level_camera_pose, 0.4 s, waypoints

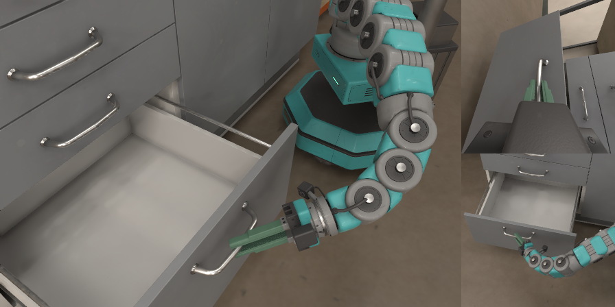R 14 605 368, -93 30 -19, -34 -91 25, 11. Camera 991, 0 71 70, 100 0 0
R503651342407530481466409525011

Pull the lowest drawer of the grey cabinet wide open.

R524651329407530478465409524000
